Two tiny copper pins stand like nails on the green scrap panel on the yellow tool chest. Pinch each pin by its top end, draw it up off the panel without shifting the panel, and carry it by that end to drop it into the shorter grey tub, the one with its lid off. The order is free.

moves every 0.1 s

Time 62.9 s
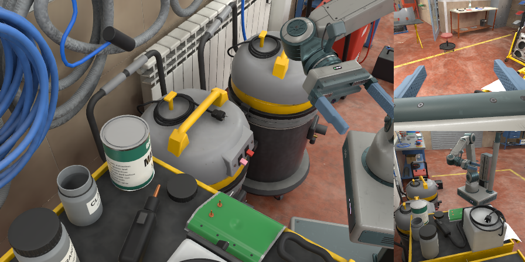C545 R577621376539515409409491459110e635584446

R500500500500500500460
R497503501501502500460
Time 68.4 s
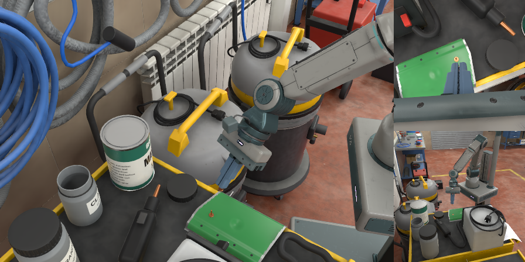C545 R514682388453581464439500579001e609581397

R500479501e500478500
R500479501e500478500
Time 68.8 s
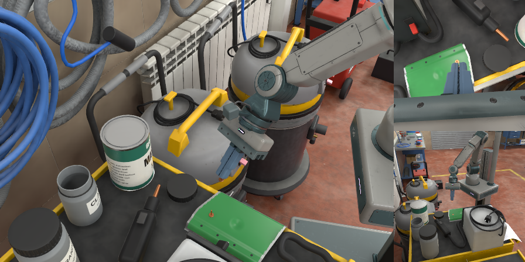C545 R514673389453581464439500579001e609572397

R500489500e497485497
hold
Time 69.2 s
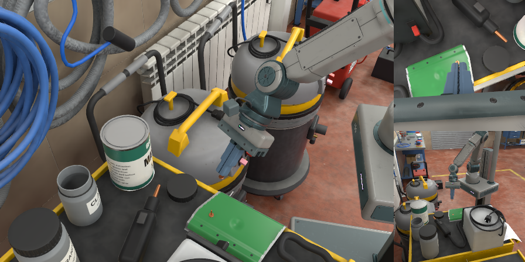C545 R514672389453581464439500579001e608569396

hold
hold
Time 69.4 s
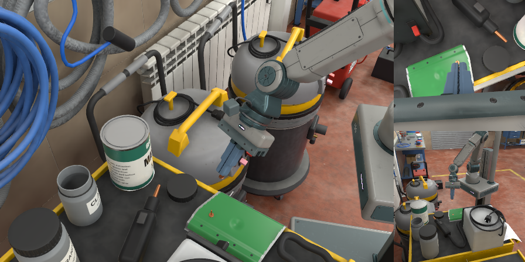C545 R514671389453581464439500579001e608569396

R490498500500501500500
R478496500
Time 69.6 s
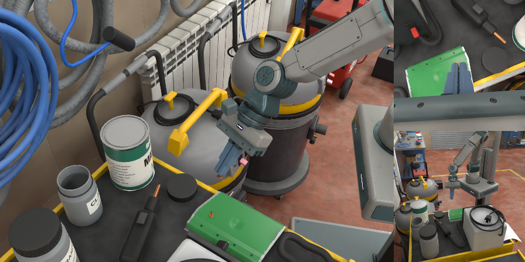C545 R511671389453581465440500580001e607569396

R462493499500503500500
R451491499500504501500
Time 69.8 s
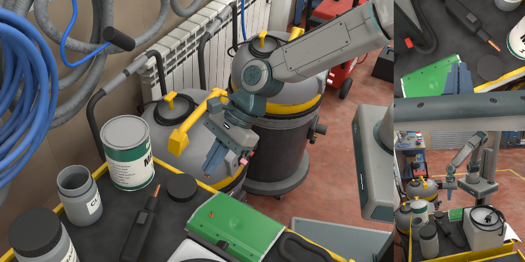C545 R503669388452581466442500581001e604572394

R444490499500504501500e468526482
R442491499500504501500e465530483
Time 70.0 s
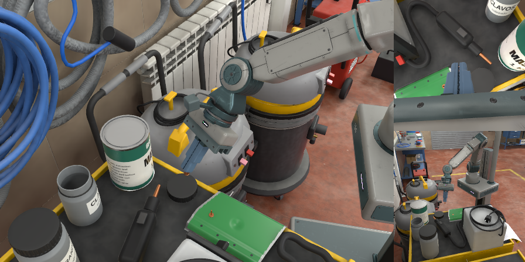C545 R491667388451581467444500583001e597577390

R441492499500504500500
R441493499500505501500
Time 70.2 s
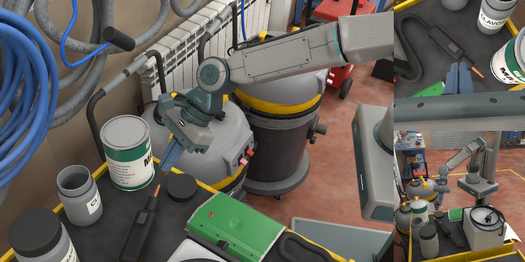C545 R479666388450581469446500584001e590583387

R441494499499505501500
R441496499499505501500
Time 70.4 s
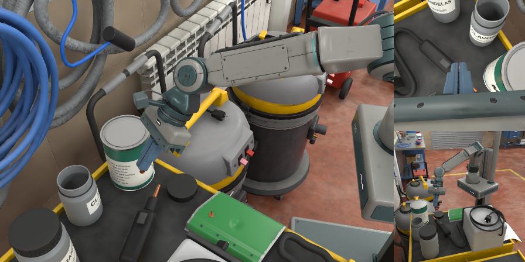C545 R467665388449581470449500586001e582590387

R442498499499504501500e459541505
R446499499500504501500
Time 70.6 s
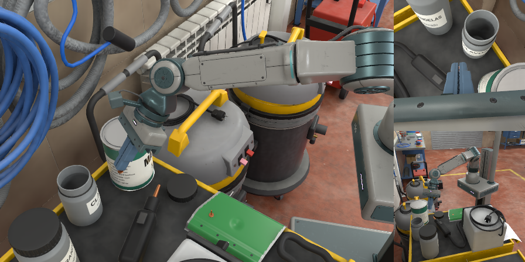C545 R456665388448581471452500588001e573598388

R458500499500503501500
R471500500
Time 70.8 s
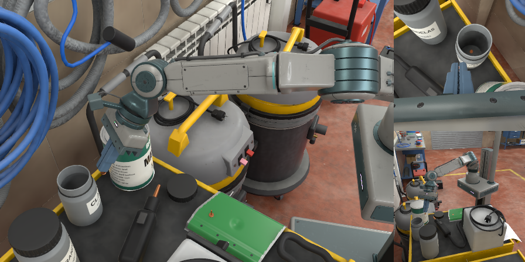C545 R448665388448581473453500588001e566606390

R485499501
R495498500500501501500
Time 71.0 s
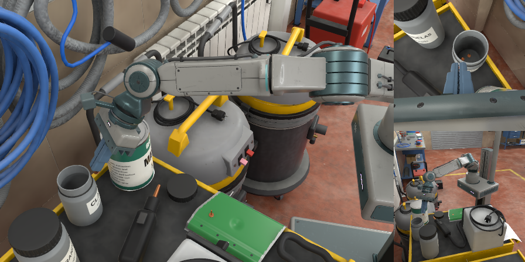C545 R445665388447580473454500589001e563609392

R500499499
hold
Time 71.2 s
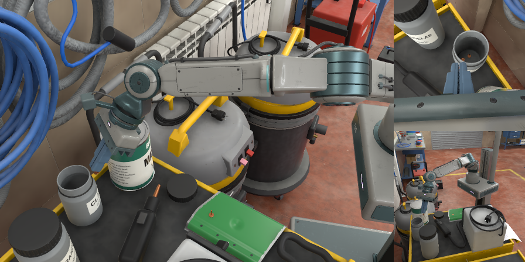C545 R446665387447580473454500589001e564609392

hold
R491500504
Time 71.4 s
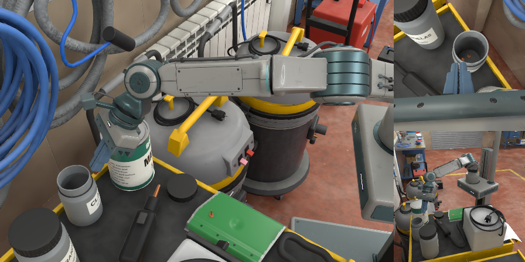C545 R445665388447580473454500589001e564609392

R482501508
R472506512499500500500
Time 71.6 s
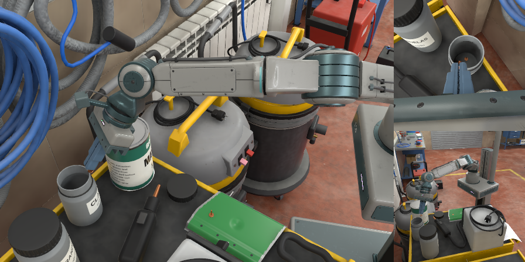C545 R441665389447580473454499589001e561612395

R468510513
R474512509
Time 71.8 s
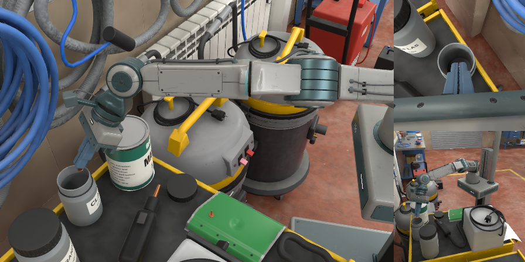C545 R434667392447580473454500589001e555619401

R483512504
R492507500
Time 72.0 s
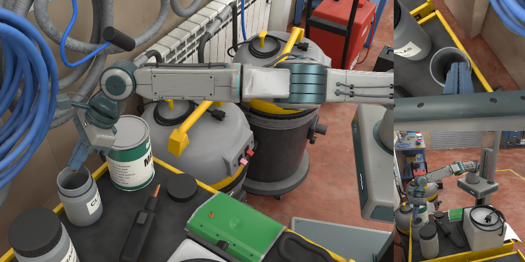C545 R432670393447580473454500589001e551625406

hold
hold
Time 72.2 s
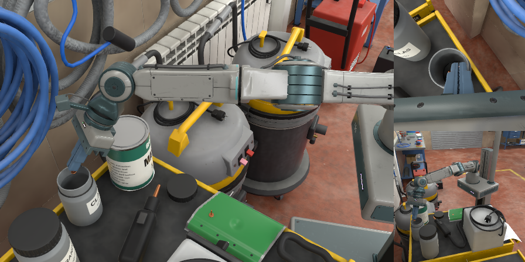C545 R431670393447580472454500589001e550626407

hold
hold
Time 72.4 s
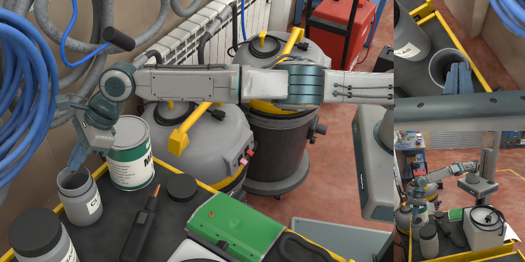C545 R431670393447580472454500589001e550626407

R500500500500500500519
hold
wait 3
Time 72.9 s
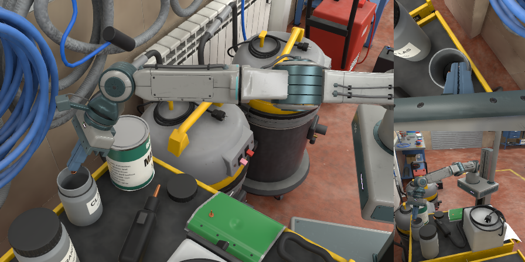C545 R431670392447580472454500589001e550626407

hold
hold
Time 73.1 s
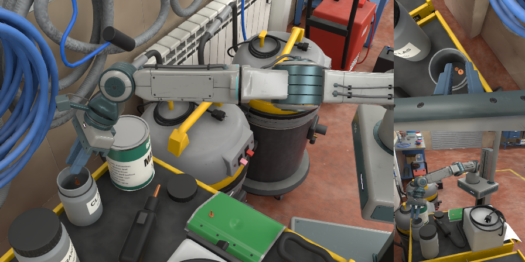C545 R431670392447580472454500589020e550626407

hold
hold
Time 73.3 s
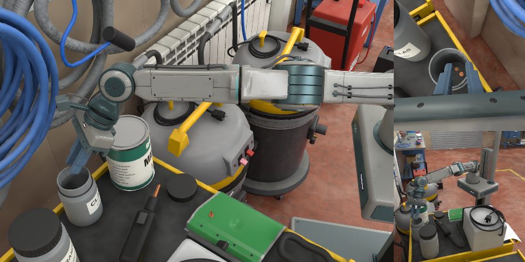C545 R431670392447580472454500589020e550626407

hold
hold
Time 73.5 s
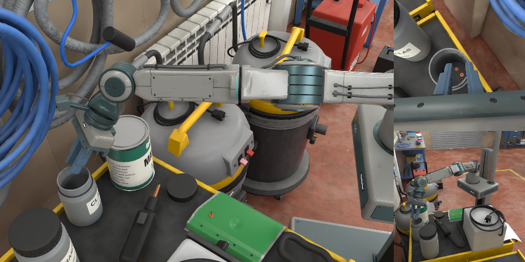C545 R431670392447580472454500589020e550626407

hold
R507493501
